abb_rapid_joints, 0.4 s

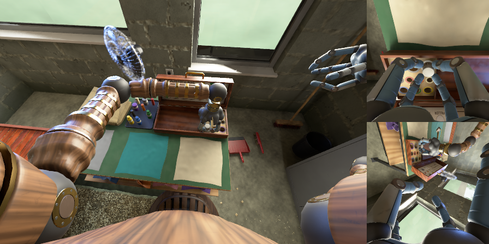R joints 69 57 -37 87 106 -115 -22, 609 -504 1243, 17 81 -56, 67 33 67, 40, tips 0 -30 179, 146 0 157, 0 30 179, -146 0 157. L joints 14 69 -97 102 68 -88 43, 544 -114 902, 0 0 -100, -69 72 0, 37, tips 0 28 178, 29 0 179, 0 -29 178, -30 0 179. Torso joints 400. Camera 105 -1 1631, 53 4 -85, 7 -100 0
T_ROB_R: MoveAbsJ [69.1,57.2,-36.9,87.1,106.5,-115.1,-21.7], vmax, fine, tool0;
T_ROB_R: g_MoveTo 40.5;
T_ROB_R: Set_thumb [0.0,-30.1,178.9];
T_ROB_R: Set_index [145.8,0.0,157.5];
T_ROB_R: Set_middle [-0.3,30.0,178.6];
T_ROB_R: Set_ring [-145.8,0.0,157.3];
T_ROB_L: MoveAbsJ [13.9,69.4,-96.6,101.6,68.0,-87.9,42.9], vmax, fine, tool0;
T_ROB_L: g_MoveTo 37.4;
T_ROB_L: Set_thumb [0.0,28.4,178.0];
T_ROB_L: Set_index [28.7,-0.2,179.0];
T_ROB_L: Set_middle [0.3,-28.5,178.3];
T_ROB_L: Set_ring [-29.7,-0.2,178.5];
Set_torso [400.4];

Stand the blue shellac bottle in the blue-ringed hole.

T_ROB_R: g_MoveTo 40.2;
T_ROB_R: Set_index [145.5,0.0,158.1];
T_ROB_R: Set_middle [-0.3,29.8,178.6];
T_ROB_R: Set_ring [-145.6,0.0,157.5];
T_ROB_L: MoveAbsJ [15.3,71.1,-94.3,104.4,70.2,-90.6,43.3], vmax, fine, tool0;
T_ROB_L: g_MoveTo 38.6;
T_ROB_L: Set_thumb [0.0,28.9,179.3];
T_ROB_L: Set_index [29.3,-0.2,179.0];
T_ROB_L: Set_middle [0.3,-28.7,178.2];
T_ROB_L: Set_ring [-29.7,-0.2,179.6];
